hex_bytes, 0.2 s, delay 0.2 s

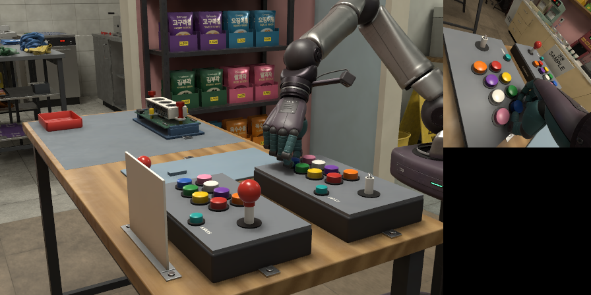R 138 319 969, 0 100 0, -40 0 -92, 14, tips 17 25 106, 17 65 108, 6 44 73, -10 41 65, -21 39 59. Camera 363, 0 28 96, 100 1 0

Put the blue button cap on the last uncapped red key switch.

800800800800800800C337FA7E78077F8830801800800800800800800800800800
